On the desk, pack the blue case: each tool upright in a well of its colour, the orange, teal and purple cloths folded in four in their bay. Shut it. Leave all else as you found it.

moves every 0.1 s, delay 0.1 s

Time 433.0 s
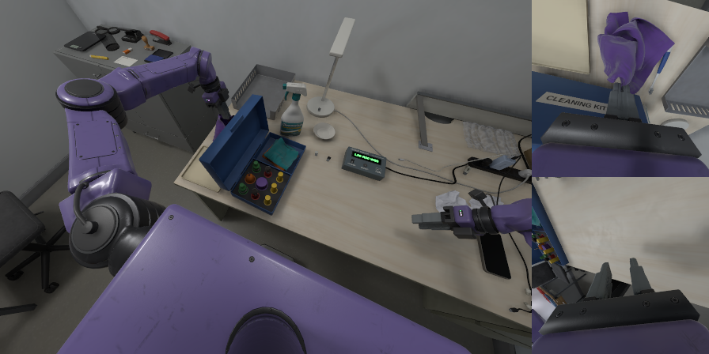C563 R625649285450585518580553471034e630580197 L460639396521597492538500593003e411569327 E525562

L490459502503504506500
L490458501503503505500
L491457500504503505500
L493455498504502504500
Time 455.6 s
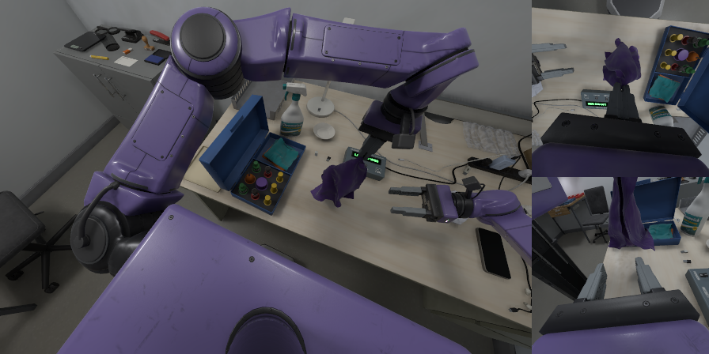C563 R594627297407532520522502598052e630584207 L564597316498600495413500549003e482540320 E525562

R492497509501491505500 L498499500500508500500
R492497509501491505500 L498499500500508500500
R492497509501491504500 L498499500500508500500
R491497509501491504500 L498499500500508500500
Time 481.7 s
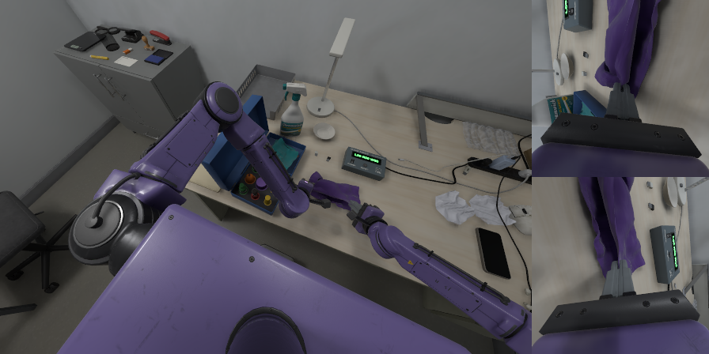C563 R588670309498565576530428562002e628595205 L546670327544569558470572437003e474574332 E525562

L497506500
L497508500
L497509500
L497508500
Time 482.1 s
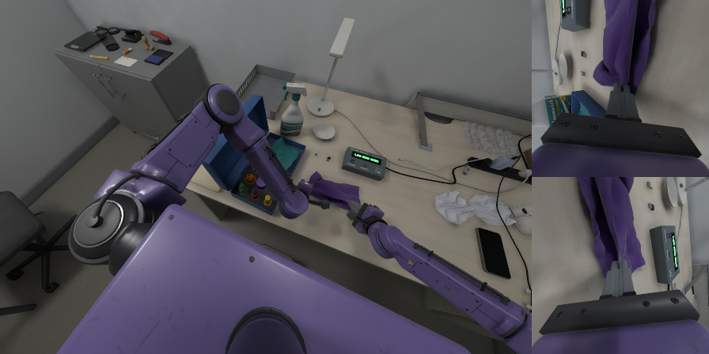C563 R588670309498565576530428562002e628595205 L546671327544569558470572438003e474575332 E525562

hold
hold
hold
hold
L499499503500500500510
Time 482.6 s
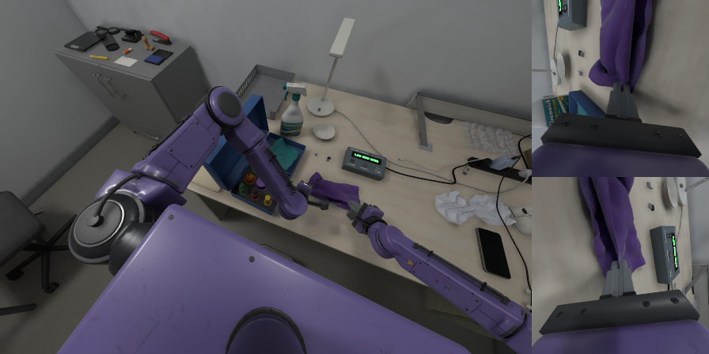C563 R587671309498565576530428562002e628595205 L546673327544569558470572438003e474577332 E525562

L500497505500500500513
L501496507
L503496507500500500504
L503497507
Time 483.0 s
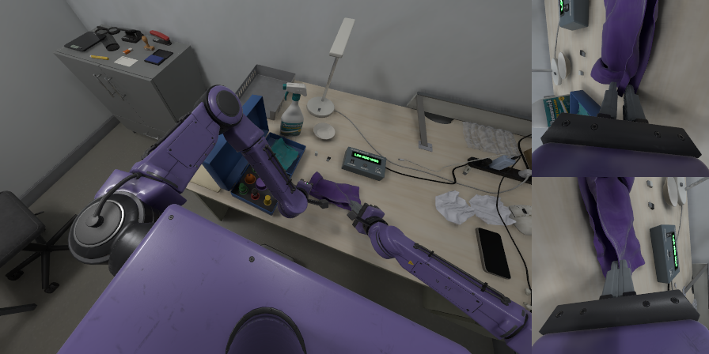C563 R588671309498565576530428562002e628595205 L546672328544569558470572438020e474576332 E525562

L503497507
L503498506
L502499505
hold
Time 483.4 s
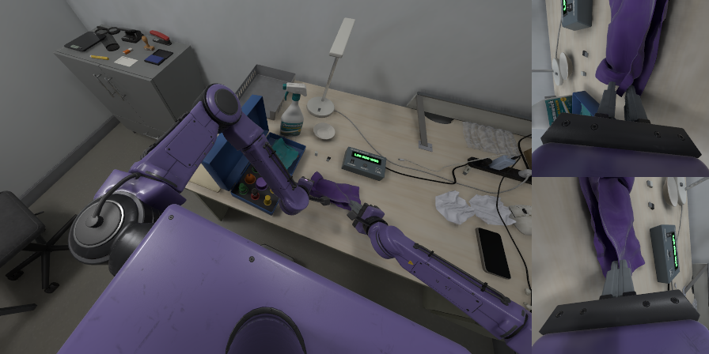C563 R588671309498565576530428562002e628595205 L547671330544569558470572438020e473575332 E525562

L501500502
hold
hold
hold
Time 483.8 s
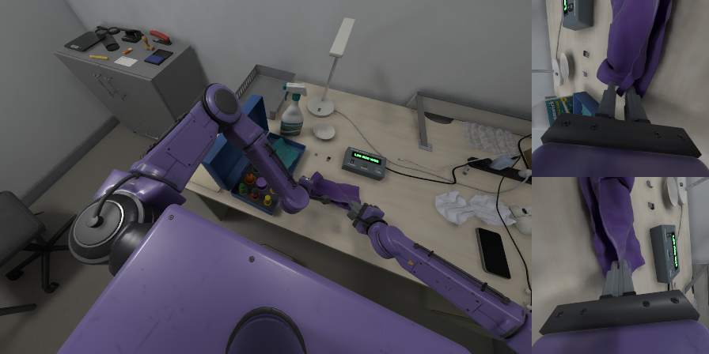C563 R588671309498565576530428562002e628595205 L548671331544569558470572438020e473575332 E525562

L499500500499500501500
L499500500499500501503
L500500500496500503500
L500500500494499504503
L501500500490499506500
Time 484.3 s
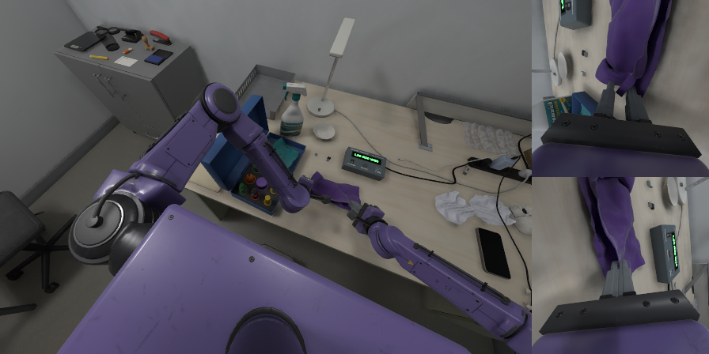C563 R588671309498565576530428562002e628595205 L547671331542571557469570436024e473575332 E525562

L500500500488499508503
L500499501486499509500
L500499501485499509500
L501499500484499509500
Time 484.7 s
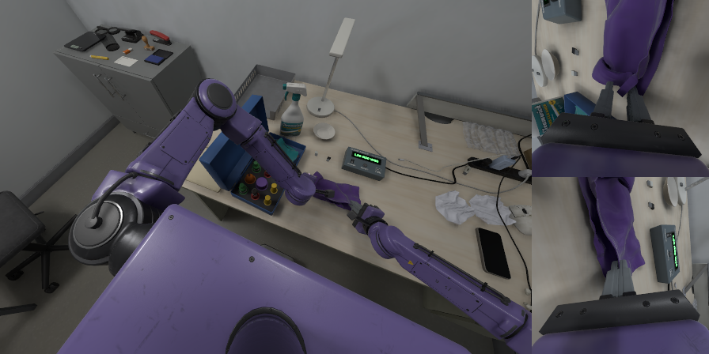C563 R588671309498565576530428562002e628595205 L547671331535581547464558427027e471573333 E525562

L501499499484499509505
L500499499484499509500
L500499499485499509500
L500499500487499508500
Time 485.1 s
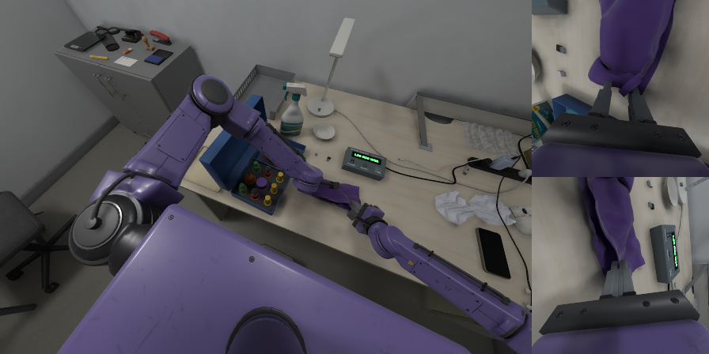C563 R588671309498565576530428562002e628595205 L547671331525591532460540418032e469571334 E525562

L501498499489499507500
L500499499492499505500
hold
hold
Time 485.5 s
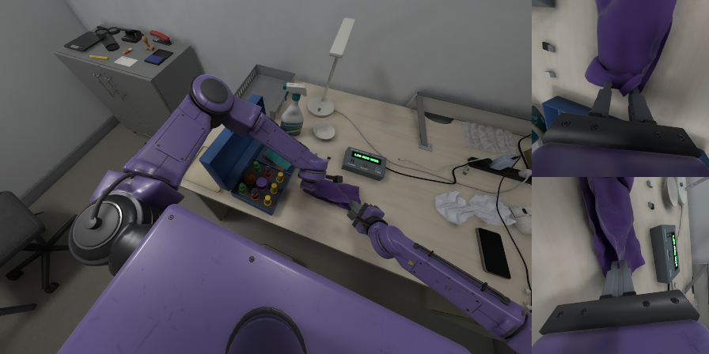C563 R588671309498565576530428562002e628595205 L548671331518596521458527413032e469571334 E525562

L500500500499500500500
hold
hold
hold
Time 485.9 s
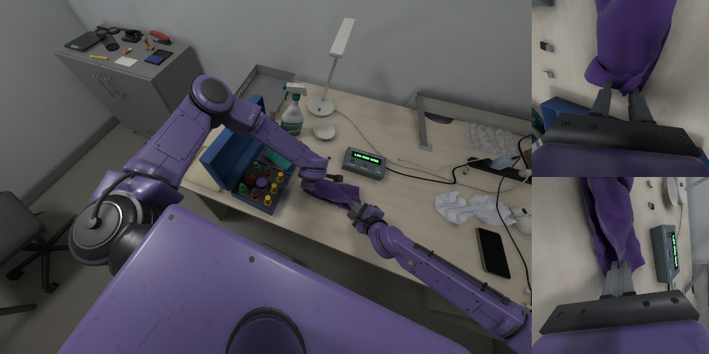C563 R588671309498565576530428562002e628595205 L548671331518596520458526413032e469571334 E525562

L499501499500500500495
L498502498500500500489
L498504496
L498505496500500500493
L498504495
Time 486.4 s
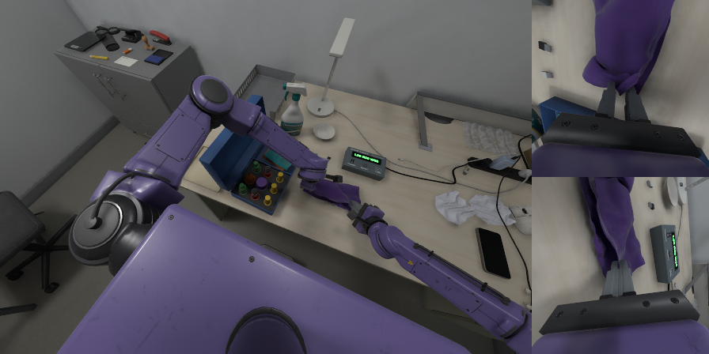C563 R588671309498565576530428562002e628595205 L547672331518596520458526413021e469572334 E525562

L498503496500500500495
L498502496
L498502496500500500495
L498501496
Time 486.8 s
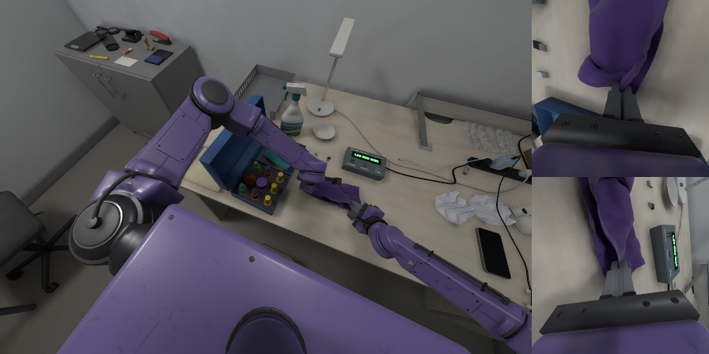C563 R588671309498565576530428562002e628595205 L547673329518596520458526413008e469572334 E525562

L498501496
hold
L499500498
hold
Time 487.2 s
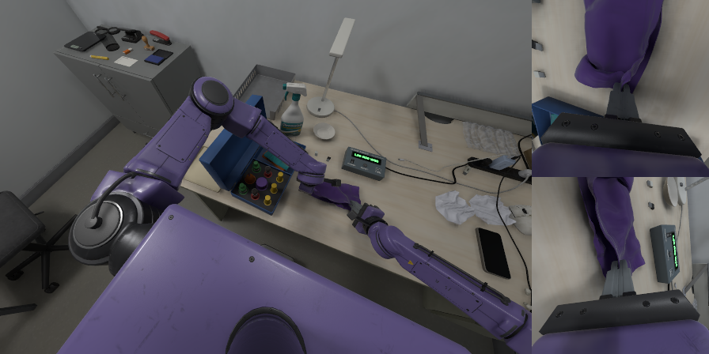C563 R588671309498565576530428562002e628595205 L546673328518596520458526413003e469572334 E525562

hold
L500500500
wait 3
L500500500501500500500
R499500499 L499499499502500499500
L498498498504500497500
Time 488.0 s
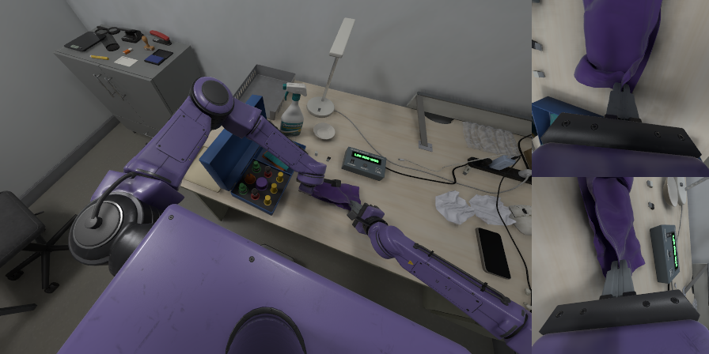C563 R588671309498565576530428562002e628595205 L546673328518596521458526413003e469572334 E525562

R499500498 L496496498507500495500
R498500497 L495496497510501494500
R498500496 L494496497511501494500
R498501496 L495496496512501494500
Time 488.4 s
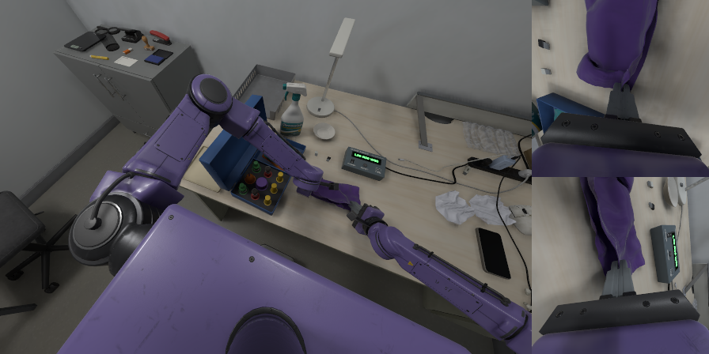C563 R587671308498565576530428562002e628595205 L545672327523593528459535416003e469571334 E525562

R498501496 L495498495512500494500
R498502496 L495500494513500494500
R499502496 L495502494513500493500
R499503497 L495503494512500494500
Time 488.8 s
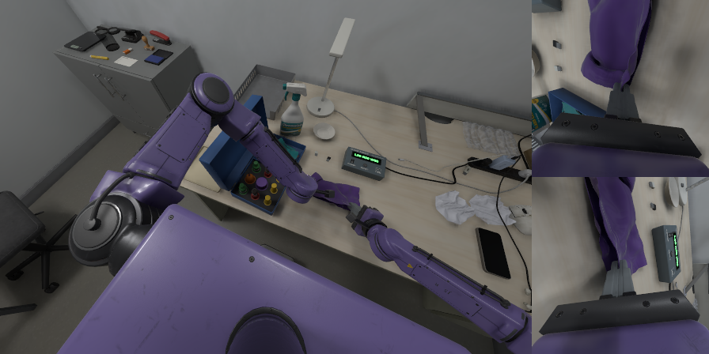C563 R587671307498565576530428562002e628595204 L543672325529587540462549422003e470570333 E525562

R499502497 L496503495510500495500
R499502498 L497502496508500496500
L498502497506500497500
L498501498
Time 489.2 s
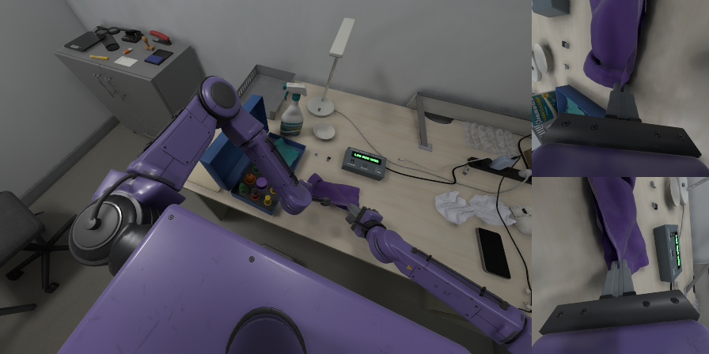C563 R586672306498565576530428562002e628595204 L542673324534580549465559428003e473571332 E525562

hold
hold
hold
R501498502500500500515 L502498503500500500514
R502496504 L503496506
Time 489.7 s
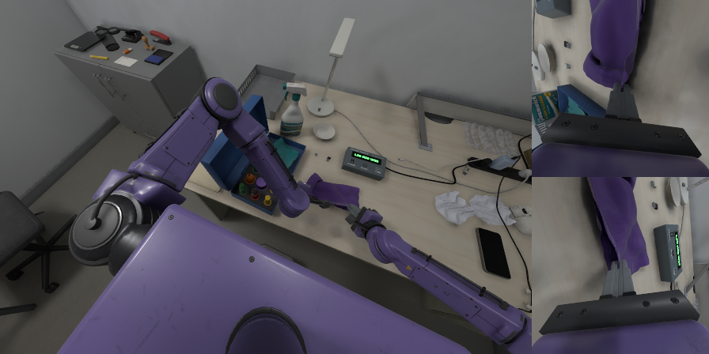C563 R587672306498565576530428562002e628595204 L542673324535579551466561429003e474572332 E525562

R502496504
R501497503
hold
R500499498 L499499499
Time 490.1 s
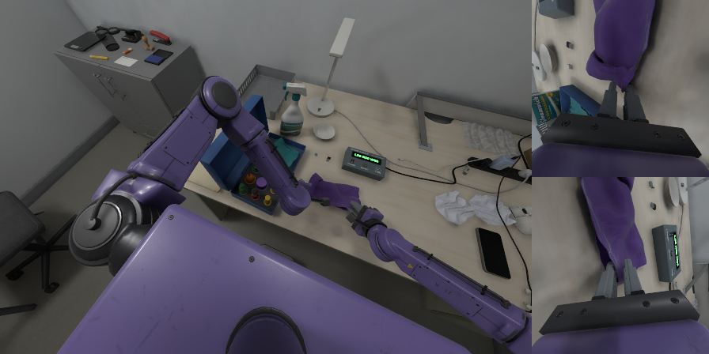C563 R587671307498565576530428562017e628594204 L542672325535579551466561429017e473571332 E525562

R500499493 L498499495
R500498487 L495498491
R499496481499501501500 L493495486499500500500
R499493478497503502500 L491491484498500500500
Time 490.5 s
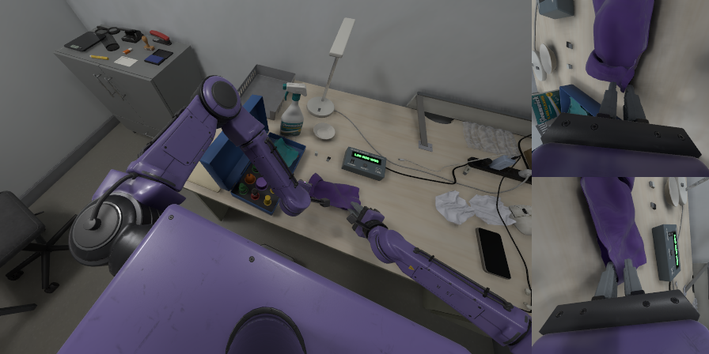C563 R587671305499565576530428562017e628594202 L542672324535579551466561429017e473571332 E525562

R499486478494506504500 L491483483495501501500
R499479481492509507500 L490475485492501502500e479483506
R498473485490512509500 L490467487489502502500
R497472489488514511504 L488463490487502503500
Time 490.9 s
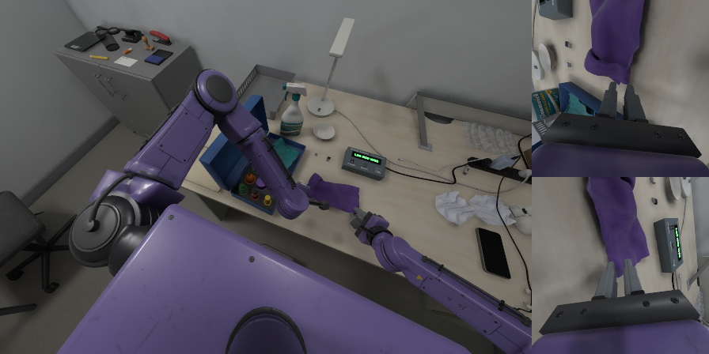C563 R587667299500569573536432564017e628589198 L539667319534581547465558426017e471567333 E525562

R496475494488516511500 L486463495486502502500
R494479499488518511503 L485465499487502502500
R494484504489519511500 L484468504487502501500
R493488508490520511504 L483471506488501501500
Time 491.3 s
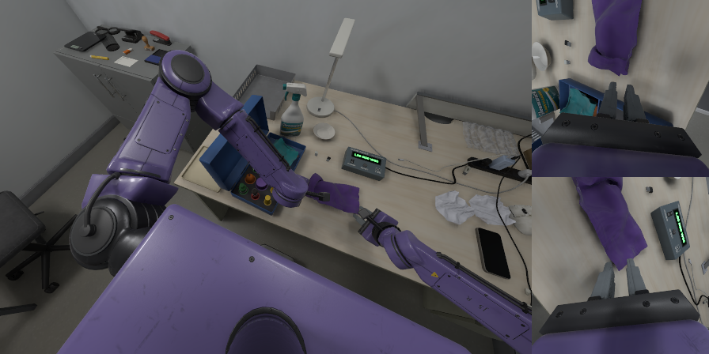C563 R586658296503578563555446564024e629585197 L534655317533588534462546420017e458559335 E525562

R493490510491520510500 L482471508488501501500
R493491511491520510504e500512527 L482472509489501501500
R493490511491521509500 L482472509489501501500
R492490511491521510504 L482472508489501501500
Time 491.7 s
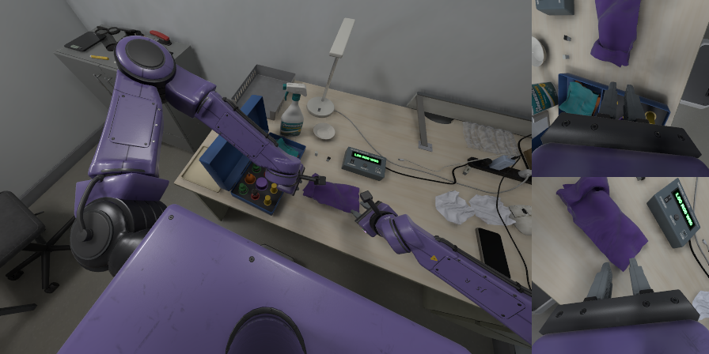C563 R584655299506584553574460554032e630587205 L529646319532592522460534415017e443554334 E525562

R491490511491521510500 L482471508489502501500
R492490511491521510504 L482471509489502501500
R492491512491521509500 L482473509489501501500
R491492513491521509500 L482475509490501501500
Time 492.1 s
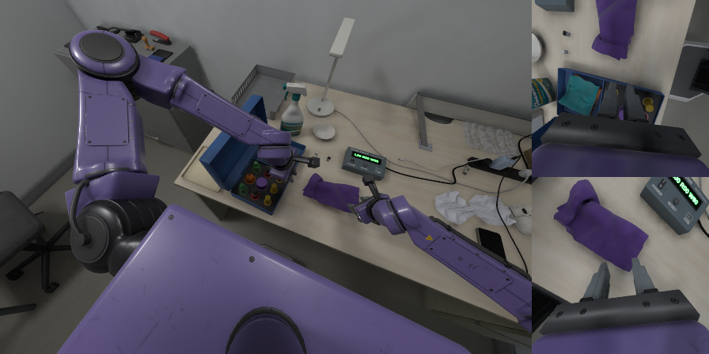C563 R581652303507590543589475538040e629590214 L523636322531594510458523412017e430551331 E525562

R490494515491521508500 L483478508491501501500
R488495518491521507505 L485481508492501500500
R487497521491521506500 L486485508493500500500
R486498522490521506503 L486488509494500500500
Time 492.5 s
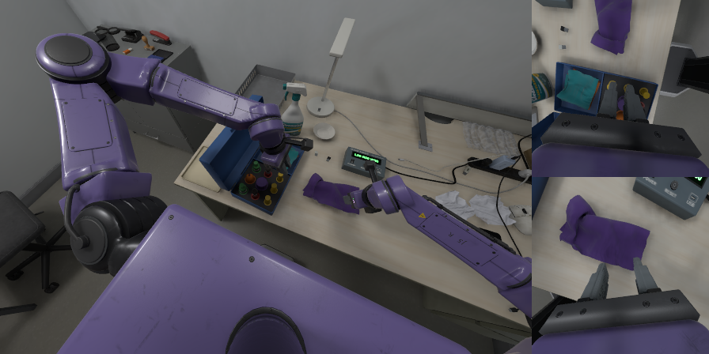C563 R578649307508595532598486517045e628592226 L517629324531595500457514411017e420551328 E525562

R486498523490521506500 L486489510495500500500
R485498523490522506503 L486490509495500500500
R485498524491522506500e480507538 L487490509495500500500
R485498524491522506503e479507536 L487490509495500500500
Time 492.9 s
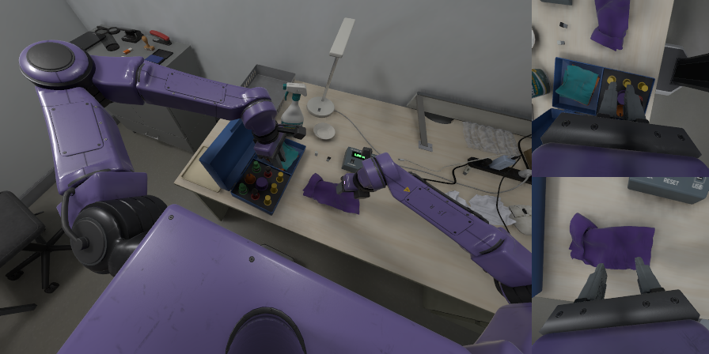C563 R574649315507598519600494494051e623594239 L513625327531595494457508410017e414552326 E525562

R485498523491521506500e478506534 L487489509495500500500
R485498522491520505500 L487489509495500500500
R487498520492518505500 L488490507496501500500
R489498517493515504500 L490492506497501500500
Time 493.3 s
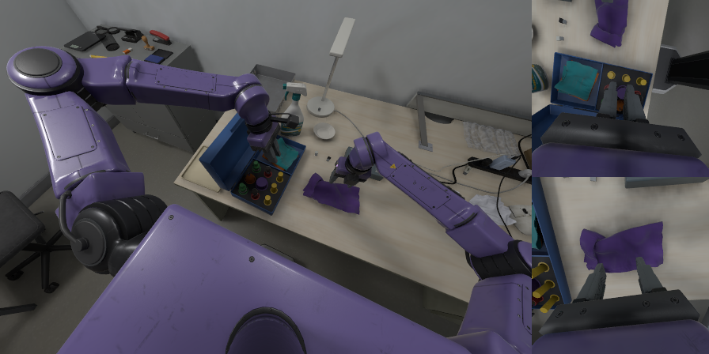C563 R569648322503600507596499471054e616595250 L508621330531594488457503410017e410553323 E525562

R492499511495511503500 L494495504
R496499506 L497497502499500501500
hold
R500500501
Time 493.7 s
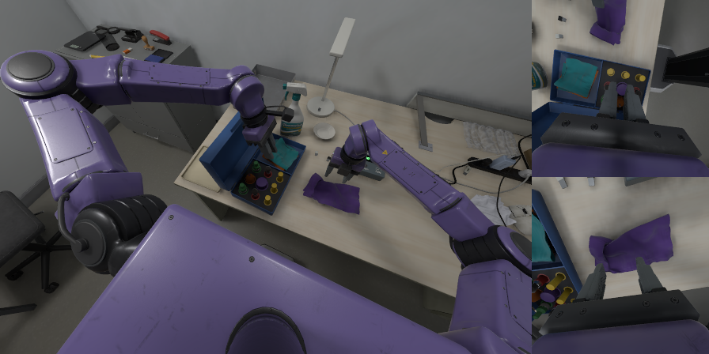C563 R566648327500600500590500457054e612596256 L506619332531594485456500410017e408554322 E525562

L500500500
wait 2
L501501500
R502500499500500501494 L504502500500500500497
R506502499501500502500 L512507501
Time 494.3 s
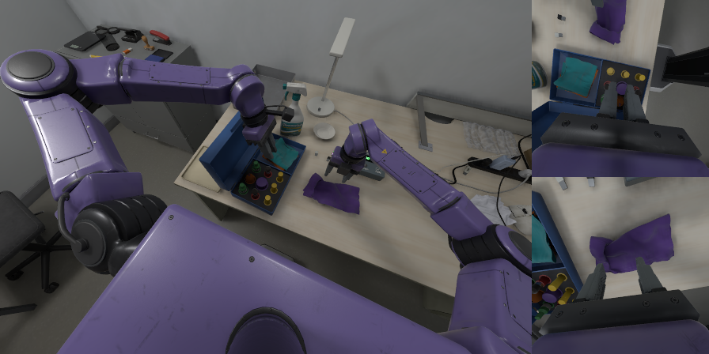C563 R566648327500600500590500457054e611596257 L506619332530594485456500410017e408554322 E525562

R511503498502499504486 L521512502500500500497
R517506497503498507500 L534520503500500501500
R522507497504498509486 L544526503501500502500
R525508496505497511500 L551530504
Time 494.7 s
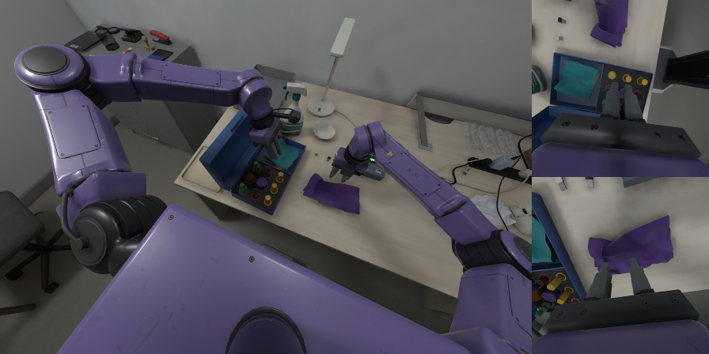C563 R569649327496600502591504458034e614597253 L512623333530594485456500410010e415553326 E525562

R526508496505497511488 L554532504501500502490
R526509495505497511500 L555533504
R525510496505497511494 L554534504501500501500
R522512496504498509500 L551536504
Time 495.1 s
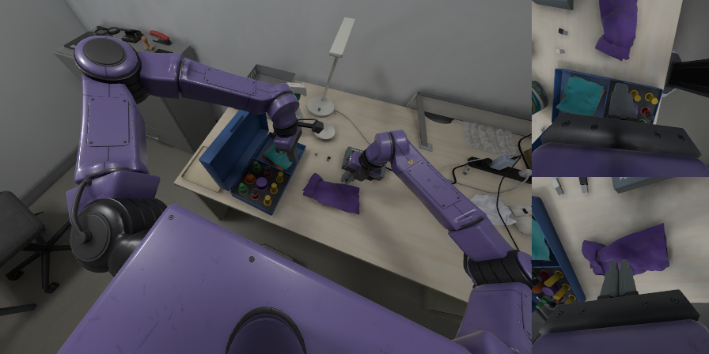C563 R577651325484599507591517461006e618600244 L528633334527595486456499410000e434554333 E525562

R519514497503498507500 L547539505502500500500
R515517498 L542542505
R512520499 L538544506501499500500
R510522500e497510495 L534545506
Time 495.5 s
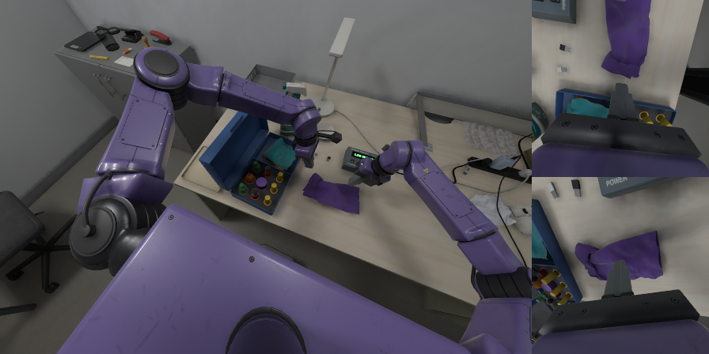C563 R583656324475596510590527464000e620602238 L544645336526596487456499410000e452561336 E525562

R508524499500500501500 L531545506
R507525500 L525544505
R505526499 L519541504
R503526500 L511536503
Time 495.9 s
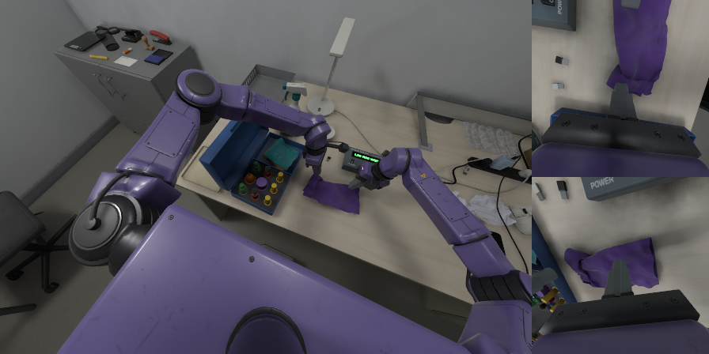C563 R586663324474596510589528464000e619605237 L554659337526596487457499410000e465571335 E525562

R501525499 L506531502
R500521500 L502526501
R500517500 L500522500
R500513500 L500516500
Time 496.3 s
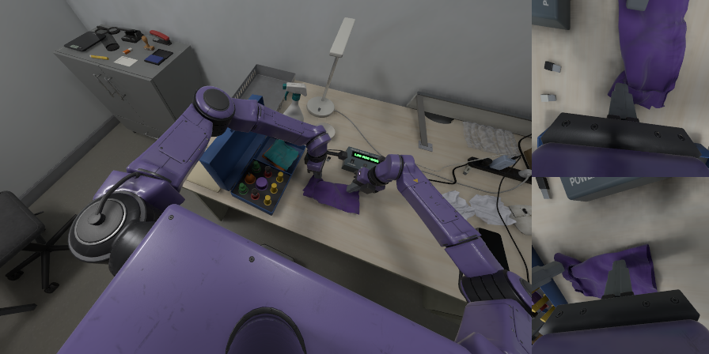C563 R587671324474596510589528464000e617608237 L557670338526596487457499410000e470578333 E525562

R500509500 L500511500
R500505500 L500507500
hold
R500501500
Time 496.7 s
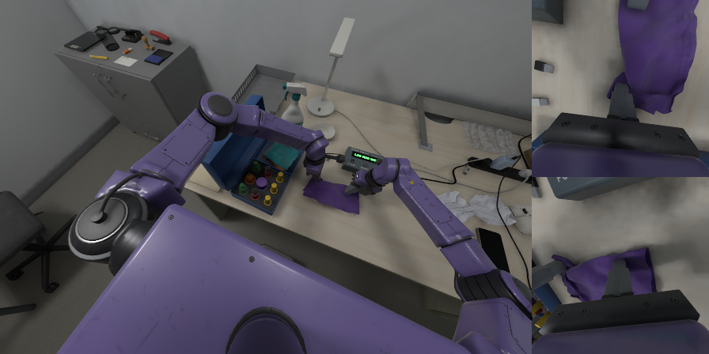C563 R587675324474596510589528464000e617609237 L557675338526596487457500410000e471581333 E525562

hold
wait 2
L499502501
L498502502
L496502504
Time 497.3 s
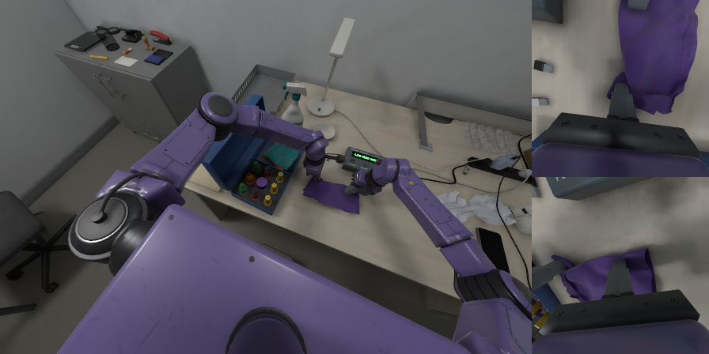C563 R587675324474596510589528464000e617609237 L557675338526596487457500410000e471581333 E525562

L494502505
L492501507
L490501508
L490501509
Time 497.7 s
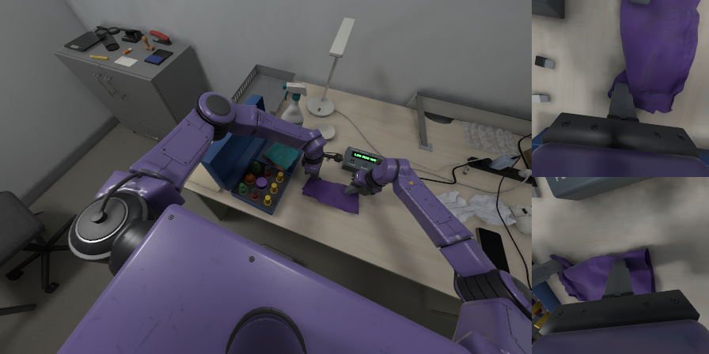C563 R587675324474596510589528464000e616609237 L556675340527596487457500410000e469581333 E525562

L490501509
L490501509
L491501508
L493501506
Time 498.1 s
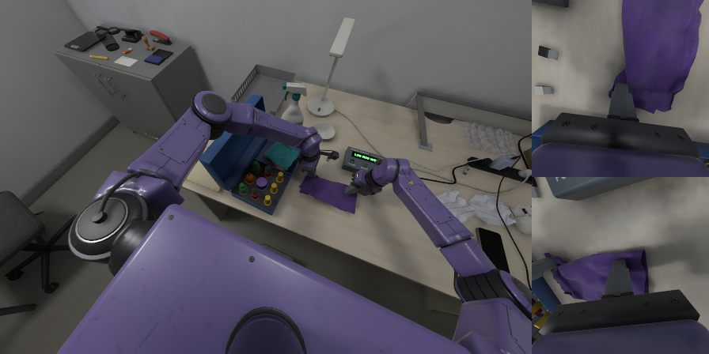C563 R587675324474596510589528464000e616609237 L553675343527596487457500410000e467581334 E525562

L495501504
hold
hold
L498501501
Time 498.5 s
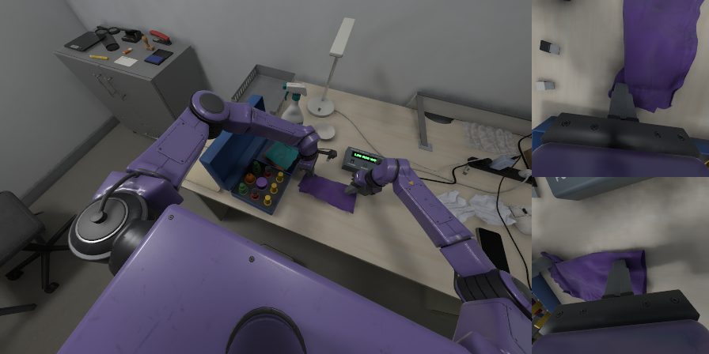C563 R587675324474596510589528464000e617609237 L551675344527596487457500410000e466581334 E525562

hold
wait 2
R500499500
R500498500 L499499500
R500493500 L499494500
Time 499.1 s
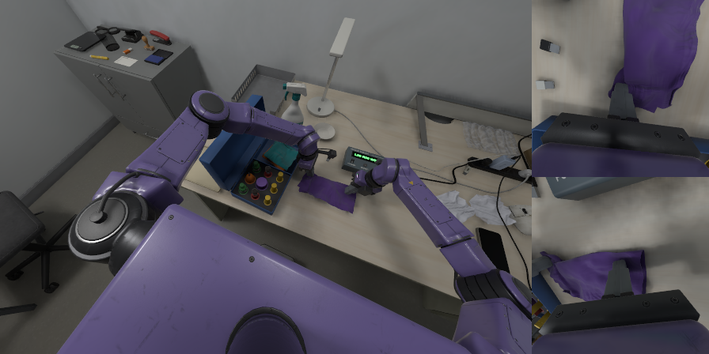C563 R587675324474596510589528464000e617609237 L551675344527596487457500410000e465581334 E525562

R500487500 L499488500
R500480500 L499479500
R499474500500500499510 L498472499
R495471499499500498507 L492465498
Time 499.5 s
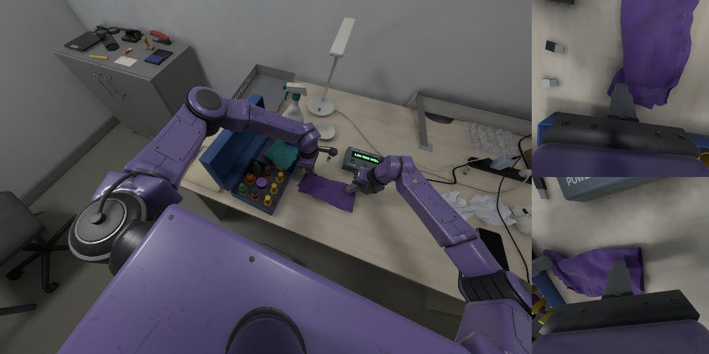C563 R587671324474596510589528464000e617608237 L551671344526596487457500410000e464579335 E525562

R492471499499500497507e503491503 L484462496
R488472497498501496500 L475459494
R485474497498501494507 L467457493
R482476497497501493500 L462455491
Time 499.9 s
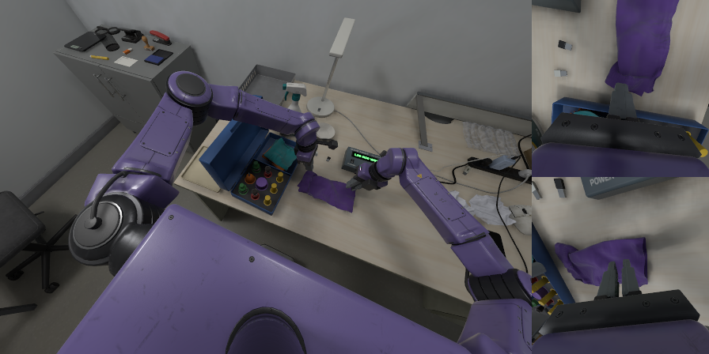C563 R585662323478597509590524464019e619605237 L545659343527596488457500410000e458571336 E525562

R480479497497501493507 L459455490
R478481499497501492500 L457456490499501499500
R475484502497501492508 L455457489
R473487503496501492500 L454458489499501499500
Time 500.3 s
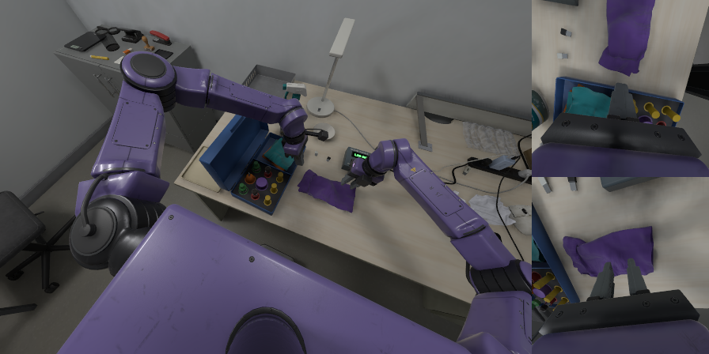C563 R578655323486599506591515462034e619602241 L532644340527595488457501410000e442561336 E525562

R471489505496501493508 L453459489498500498500
R471490506497501493500 L454460490
R472491506497501493504 L456462490498500498500
R476492505498500494500 L462467491
